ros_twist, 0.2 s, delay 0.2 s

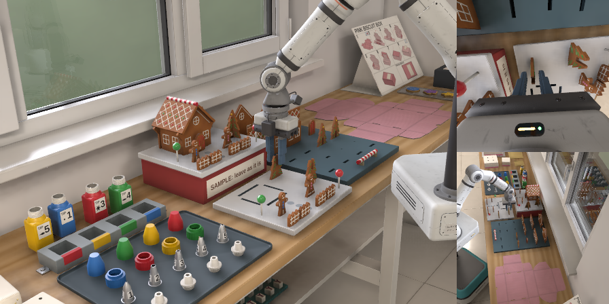R 230 502 73, 0 0 -100, -68 -73 0, 24. Base. Camera -1150 702 639, 93 -5 -36, -7 -100 -4

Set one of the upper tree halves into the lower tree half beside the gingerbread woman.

twist: {linear: {x: 0.049, y: -0.038, z: 0.189}, angular: {x: 0.00, y: 0.00, z: 0.00}}
gripper: {position: 0.024}
cmd_vel: {linear: {x: 0.000, y: 0.000}, angular: {z: 0.00}}
